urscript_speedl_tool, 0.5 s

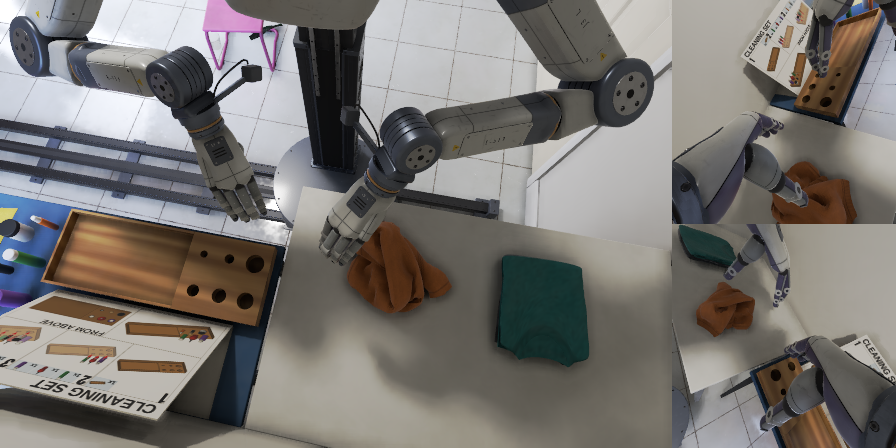R -179 670 292, 0 100 0, 44 0 -90, 96, tips 15 -12 123, 21 106 124, 4 106 125, -13 107 122, -28 104 102. L 9 679 213, 0 100 -1, 72 0 69, 96, tips 15 12 123, 21 -106 124, 4 -106 125, -13 -107 122, -28 -104 102. Base. Camera 893, -2 95 30, 100 2 0

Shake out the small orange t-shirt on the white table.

speedl(in_tool([0.000, 0.000, 0.000, 0.00, 0.00, 0.00]), a=5) # right
rq_move(0) # right
set_thumb([0.000, 0.000, 0.000]) # right
set_index([0.000, 0.000, 0.000]) # right
set_middle([0.000, 0.000, 0.000]) # right
set_ring([0.000, 0.000, 0.000]) # right
set_little([0.000, 0.000, 0.000]) # right
speedl(in_tool([0.000, 0.000, 0.000, 0.00, 0.00, 0.00]), a=5) # left
rq_move(0) # left
set_thumb([0.000, 0.000, 0.000]) # left
set_index([0.000, 0.000, 0.000]) # left
set_middle([0.000, 0.000, 0.000]) # left
set_ring([0.000, 0.000, 0.000]) # left
set_little([0.000, 0.000, 0.000]) # left
set_base([0.000, 0.280, 0.003])
